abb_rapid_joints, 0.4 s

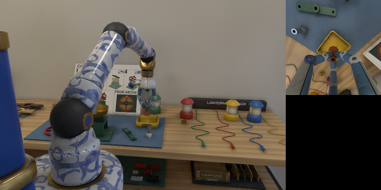R joints -6 47 1 67 1 67 -23, 627 82 111, -1 1 -100, 87 49 -1, 11, tips 0 -14 147, 12 6 147, -12 7 146. Torso joints 433. Base. Camera -398 -445 503, 85 45 -28, 47 -88 0
MoveAbsJ [-6.2,47.2,0.7,67.3,0.8,66.5,-23.1], vmax, fine, tool0;
g_MoveTo 11.0;
Set_thumb [0.0,-13.8,146.7];
Set_index [11.6,6.1,146.9];
Set_middle [-11.8,6.7,146.2];
Set_torso [433.5];
Set_base [0.0,0.0,0.0];

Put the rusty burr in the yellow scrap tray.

MoveAbsJ [-5.7,49.5,0.7,66.3,0.8,64.9,-23.4], vmax, fine, tool0;
g_MoveTo 0.0;
Set_thumb [0.0,-2.5,141.5];
Set_index [-2.5,-3.2,138.1];
Set_middle [1.7,-0.9,138.6];
